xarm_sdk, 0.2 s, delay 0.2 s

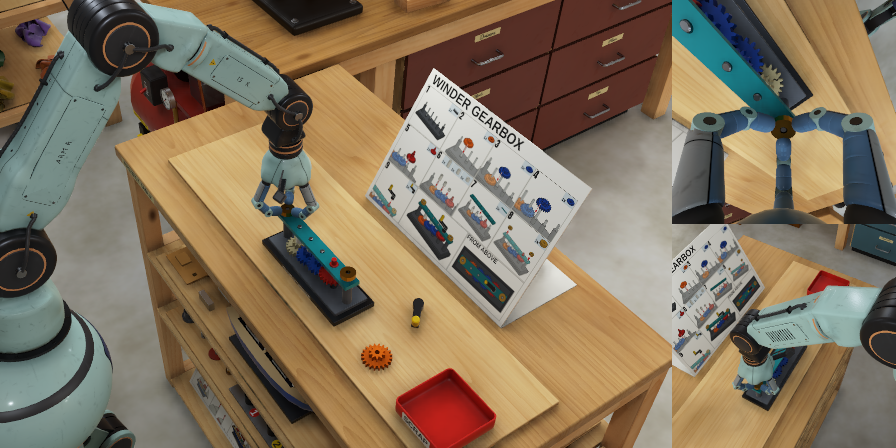R 462 -73 95, 0 0 -100, -23 97 0, 22, tips 0 -20 131, 16 9 132, -16 9 132. Base. Camera -289 -1022 1222, 49 53 -69, 75 -66 2
arm.set_servo_cartesian([461.7, -72.8, 94.5, 179.9, -0.3, -166.6])
arm.set_gripper_position(130)
arm.move_thumb(0.0, -19.6, 130.8)
arm.move_index(15.8, 9.3, 131.6)
arm.move_middle(-16.3, 8.9, 131.6)
base.move(0.0, 0.0, 0.0)

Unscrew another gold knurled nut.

arm.set_servo_cartesian([462.5, -73.7, 94.6, 179.7, 0.0, -115.1])
arm.set_gripper_position(40)
arm.move_thumb(0.0, -15.7, 128.6)
arm.move_index(6.2, 5.1, 125.4)
arm.move_middle(-7.7, 4.9, 126.0)
base.move(-0.2, 0.1, 0.0)
